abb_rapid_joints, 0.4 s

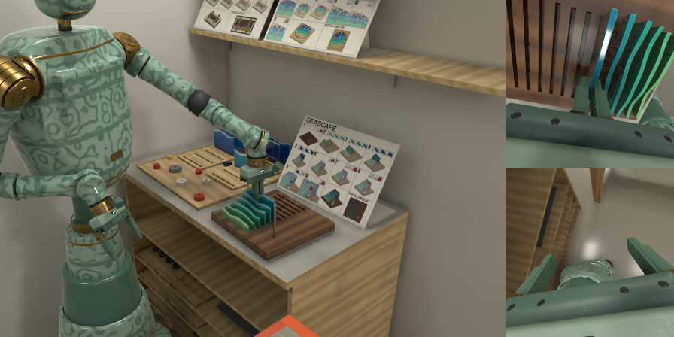R joints -30 7 -25 122 -1 -75 50, 249 -142 924, 49 -1 -87, -1 -100 0, 110. L joints 51 22 -58 58 80 -94 26, 536 210 964, 5 -3 -100, -52 -85 0, 6. Torso joints 530. Base. Camera 1010 -1096 1707, -32 85 -41, 93 36 1
T_ROB_R: MoveAbsJ [-30.4,6.8,-25.4,121.6,-0.5,-75.4,50.0], vmax, fine, tool0;
T_ROB_R: g_MoveTo 110.0;
T_ROB_L: MoveAbsJ [51.2,21.5,-58.3,58.3,79.6,-93.8,25.6], vmax, fine, tool0;
T_ROB_L: g_MoveTo 5.6;
Set_torso [530.3];
Set_base [0.0,0.0,0.0];

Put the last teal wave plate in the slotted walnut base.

T_ROB_R: MoveAbsJ [-30.4,6.8,-25.5,121.6,-0.6,-75.5,50.0], vmax, fine, tool0;
T_ROB_L: MoveAbsJ [53.4,17.6,-57.6,48.6,82.1,-94.7,20.8], vmax, fine, tool0;
T_ROB_L: g_MoveTo 0.3;
